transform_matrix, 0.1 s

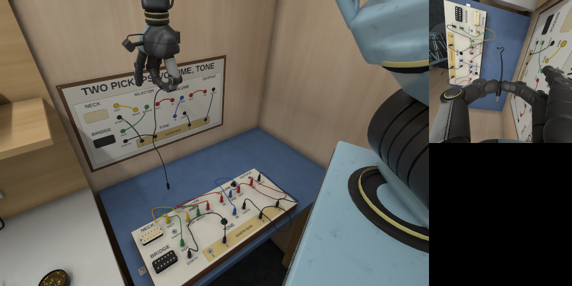R 664 -121 454, 5 -1 -100, 98 -21 5, 1, tips 0 -14 158, 30 95 176, 0 11 160, -30 94 176. Base. Camera 182 341 724, 44 -68 -59, -84 -55 2
matrix: 0.212 0.976 0.050 0.664 0.977 -0.211 -0.013 -0.121 -0.002 0.052 -0.999 0.454; gripper: 0.001; thumb: 0.000 -0.014 0.158; index: 0.030 0.095 0.176; middle: 0.000 0.011 0.160; ring: -0.030 0.094 0.176
base: 0.000 0.000 0.000

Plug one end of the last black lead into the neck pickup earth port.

matrix: 0.203 0.978 0.042 0.664 0.979 -0.203 -0.009 -0.122 0.000 0.043 -0.999 0.458; gripper: 0.000; thumb: 0.000 0.000 0.149; index: 0.030 0.093 0.177; middle: 0.000 -0.013 0.144; ring: -0.030 0.093 0.177
